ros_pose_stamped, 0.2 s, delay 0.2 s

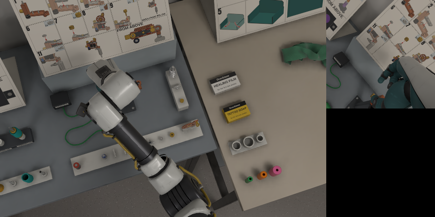R 590 -397 241, 0 0 -100, 97 -23 0, 16, tips 15 25 124, 15 69 125, 6 43 70, -10 40 62, -22 41 56. Base. Camera 200 -209 1327, 19 -22 -96, -75 -66 0
pose: {position: {x: 0.5896, y: -0.3972, z: 0.2412}, orientation: {x: 0.784, y: 0.620, z: 0.000, w: 0.002}}
gripper: {position: 0.0156}
thumb: {thumb_x: 0.0148, thumb_y: 0.0254, thumb_z: 0.1236}
index: {index_x: 0.0154, index_y: 0.0687, index_z: 0.1251}
middle: {middle_x: 0.0062, middle_y: 0.0433, middle_z: 0.0701}
ring: {ring_x: -0.0096, ring_y: 0.0401, ring_z: 0.0619}
little: {little_x: -0.0218, little_y: 0.0406, little_z: 0.0563}
base: {forward: 0.0000, left: 0.0000, turn_left: 0.000}

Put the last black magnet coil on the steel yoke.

pose: {position: {x: 0.5775, y: -0.3092, z: 0.1870}, orientation: {x: 0.730, y: 0.684, z: -0.001, w: 0.001}}
gripper: {position: 0.0164}
thumb: {thumb_x: 0.0148, thumb_y: 0.0244, thumb_z: 0.1246}
index: {index_x: 0.0154, index_y: 0.0683, index_z: 0.1251}
middle: {middle_x: 0.0061, middle_y: 0.0433, middle_z: 0.0721}
ring: {ring_x: -0.0096, ring_y: 0.0401, ring_z: 0.0653}
little: {little_x: -0.0215, little_y: 0.0404, little_z: 0.0578}
base: {forward: 0.0000, left: -0.0001, turn_left: 0.000}
